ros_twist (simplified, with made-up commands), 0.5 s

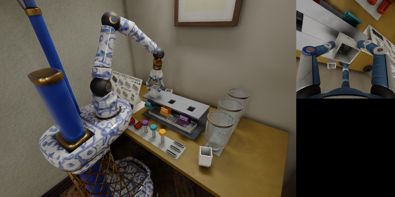R 422 -91 225, -6 14 -99, 9 99 13, 66, tips 0 -38 146, 36 21 147, -37 22 146. Base. Camera -336 -655 716, 65 55 -52, 60 -79 -8

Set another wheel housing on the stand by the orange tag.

twist: {linear: {x: 0.000, y: 0.000, z: 0.023}, angular: {x: 0.00, y: 0.00, z: 0.00}}
gripper: {position: 0.079}
thumb: {thumb_x: 0.000, thumb_y: -0.018, thumb_z: 0.002}
index: {index_x: 0.009, index_y: 0.003, index_z: 0.000}
middle: {middle_x: -0.007, middle_y: 0.003, middle_z: 0.000}
cmd_vel: {linear: {x: 0.000, y: 0.000}, angular: {z: 0.000}}
